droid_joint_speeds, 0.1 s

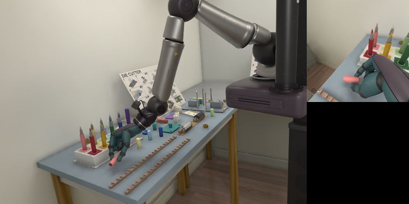R joints -59 60 -5 100 164 34 -116, 342 530 46, -26 57 -78, 90 44 2, 5, tips 16 31 125, 16 59 126, 7 44 68, -10 41 60, -21 41 55. Torso joints 735. Base. Camera -356 853 420, 78 -58 -25, -61 -78 -11

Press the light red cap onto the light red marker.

[-0.73, -0.49, -0.68, 0.01, -0.13, -0.89, 0.08, 1.00, 0.008, 0.003, -0.009, 0.002, -0.016, -0.005, 0.000, 0.000, 0.000, 0.000, 0.000, 0.000, -0.005, 0.000, -0.009, 0.004, 0.000, 0.000, 0.00]
